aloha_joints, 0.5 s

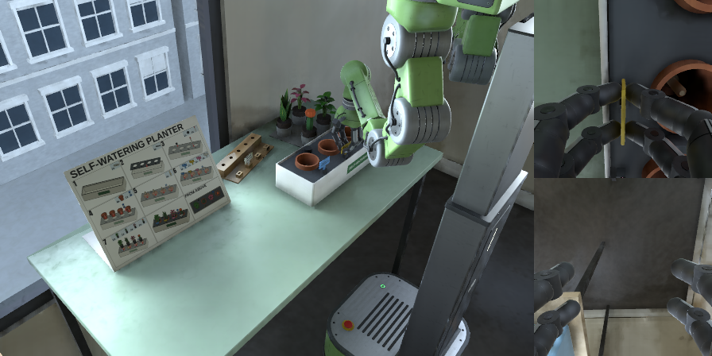R joints 65 -18 83 51 114 154 49, 249 -570 1057, -1 -1 -100, 100 0 -1, 77, tips 18 -46 147, 18 47 147, -18 47 147, -18 -47 147. L joints -39 -32 57 82 129 136 -13, 329 -3 933, 0 0 -100, 100 -1 0, 1, tips 19 8 146, 18 -8 147, -18 -8 147, -18 9 147. Torso joints 823. Base. Camera -309 1069 1744, 54 -58 -61, -73 -68 0
[-0.678, -0.552, 0.988, 1.435, 2.243, 2.379, -0.230, 0.00, 0.019, 0.008, 0.146, 0.018, -0.008, 0.147, -0.018, -0.008, 0.147, -0.018, 0.009, 0.147, 1.140, -0.319, 1.450, 0.886, 1.988, 2.696, 0.855, 0.61, 0.018, -0.046, 0.147, 0.018, 0.047, 0.147, -0.018, 0.047, 0.147, -0.018, -0.047, 0.147, 0.823, 0.000, 0.000, 0.000]

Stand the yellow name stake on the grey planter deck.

[-0.681, -0.550, 0.987, 1.433, 2.242, 2.378, -0.228, 0.13, 0.019, 0.016, 0.146, 0.018, -0.017, 0.146, -0.018, -0.017, 0.146, -0.018, 0.016, 0.146, 1.141, -0.317, 1.449, 0.885, 1.988, 2.695, 0.854, 0.61, 0.018, -0.047, 0.147, 0.018, 0.047, 0.147, -0.018, 0.047, 0.147, -0.018, -0.046, 0.147, 0.823, 0.000, 0.000, 0.000]
